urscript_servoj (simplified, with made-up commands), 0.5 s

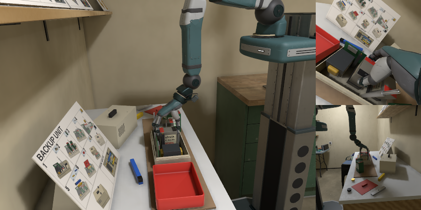R joints -5 67 113 -39 17, 540 68 107, 3 17 -98, 99 -14 0, 65, tips 15 7 125, 21 87 126, 4 87 125. Torso joints 952. Camera 785 1007 587, -20 -92 -35, -97 23 -5
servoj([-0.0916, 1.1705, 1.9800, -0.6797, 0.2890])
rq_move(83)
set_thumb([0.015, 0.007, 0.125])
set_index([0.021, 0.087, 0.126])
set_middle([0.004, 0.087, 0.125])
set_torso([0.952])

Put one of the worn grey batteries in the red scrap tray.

servoj([-0.0921, 1.0889, 2.0383, -0.6575, 0.2896])
rq_move(125)
set_thumb([0.017, 0.042, 0.119])
set_index([0.021, 0.064, 0.123])
set_middle([0.004, 0.074, 0.123])
